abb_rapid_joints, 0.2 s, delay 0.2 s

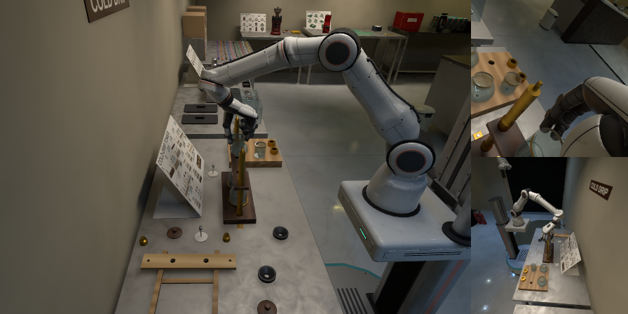R joints 26 38 79 -63 105 99, 526 -365 270, 0 0 -100, -86 -50 0, 50, tips 21 29 177, 34 101 178, 9 101 178, -15 61 79, -31 59 72. Torso joints 553. Base. Camera 618 702 840, -7 -85 -53, -100 6 3
MoveAbsJ [26.2,37.7,78.5,-63.0,104.8,98.5], vmax, fine, tool0;
g_MoveTo 50.0;
Set_thumb [20.9,29.3,176.5];
Set_index [33.8,100.6,177.9];
Set_middle [9.1,100.7,178.1];
Set_ring [-14.6,60.8,79.3];
Set_little [-31.1,59.3,72.5];
Set_torso [552.6];
Set_base [0.0,0.0,0.0];

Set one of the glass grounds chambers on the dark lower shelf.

MoveAbsJ [26.1,38.2,78.8,-62.6,103.9,99.4], vmax, fine, tool0;
g_MoveTo 35.2;
Set_thumb [22.4,48.5,172.8];
Set_index [32.5,90.8,176.0];
Set_middle [8.6,91.5,174.8];
Set_ring [-15.0,61.4,78.9];
Set_little [-30.1,58.7,72.8];
